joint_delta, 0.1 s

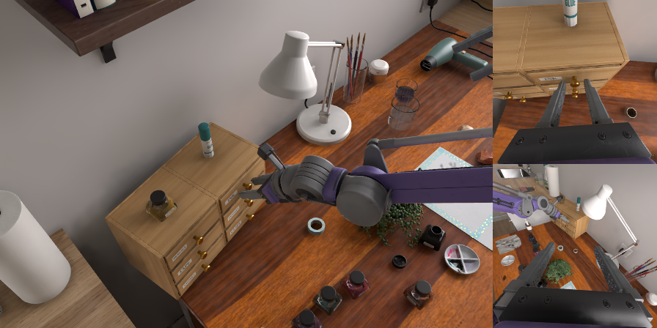R joints 11 -24 82 65 62 94, 392 -62 423, 54 70 -47, 79 -61 1, 80. L joints 17 20 115 16 37 166, 617 343 167, 71 7 -70, 16 -98 6, 36. Torso joints 262. Camera 130 732 979, 51 -40 -76, -67 -74 -6

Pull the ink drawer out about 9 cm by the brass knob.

L501502497502505500464
